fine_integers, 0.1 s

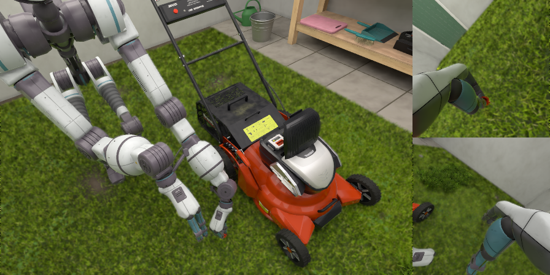R 855 99 550, 0 0 -100, 100 0 0, 119, tips 21 -14 152, 30 130 154, 6 130 155. L 815 243 127, 23 10 -97, -40 92 0, 0, tips 21 -48 153, 25 -69 154, 9 -56 79. Camera 1232 -1 1334, -61 32 -72, 54 83 -9
85499,9941,55036,22202,22224,77,11900,2129,-1357,15191,2994,12958,15361,574,13026,15451,81547,24332,12652,-5944,28253,787,0,2082,-4840,15273,2457,-6871,15444,852,-5559,7947

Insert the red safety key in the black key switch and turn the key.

85500,9946,55068,22207,22230,66,11900,2124,-1353,15192,2996,12954,15362,572,13023,15453,81544,24334,12752,-5938,28256,788,54,2235,-5968,14945,2641,-5772,15060,851,-5557,7931
